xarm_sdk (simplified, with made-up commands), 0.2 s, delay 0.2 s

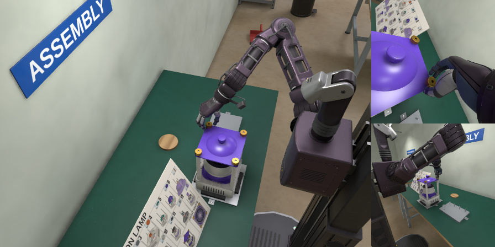R 407 -89 256, 0 -1 -100, 79 61 -1, 32, tips 13 17 105, 20 61 105, 6 61 105, -8 34 55, -18 33 50. Base. Camera 213 659 1124, 24 -62 -74, -95 -32 -3
arm.set_servo_cartesian([407.2, -89.3, 255.9, -179.6, 0.3, 127.8])
arm.set_gripper_position(333)
arm.move_thumb(12.7, 17.2, 104.6)
arm.move_index(20.4, 61.2, 105.3)
arm.move_middle(5.6, 61.5, 105.4)
arm.move_ring(-8.4, 34.3, 54.7)
arm.move_little(-18.2, 32.8, 49.6)
base.move(0.0, 0.0, 0.0)

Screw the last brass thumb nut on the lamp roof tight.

arm.set_servo_cartesian([408.0, -90.2, 256.0, -179.7, 0.1, 173.0])
arm.set_gripper_position(309)
arm.move_thumb(12.8, 19.7, 104.6)
arm.move_index(19.9, 58.7, 105.3)
arm.move_middle(5.6, 59.0, 105.4)
arm.move_ring(-8.4, 33.3, 55.2)
arm.move_little(-18.0, 32.8, 49.6)
base.move(-0.2, 0.1, 0.0)
